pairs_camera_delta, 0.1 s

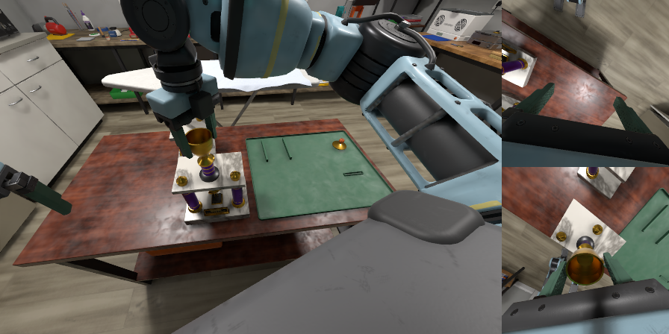R -110 -55 363, 0 66 75, 55 -63 55, 66. L -387 91 279, 0 65 76, -90 33 -28, 110. Base. Head -26 49. Camera 516, 0 -65 -76

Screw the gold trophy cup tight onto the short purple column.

R: position x=+0 y=+0 z=+0 rotation rx=+0.0 ry=-9.0 rz=-10.4 grip=-12 | L: position x=+0 y=+0 z=+0 | base forward=+0 left=+0 turn_left=+0.0
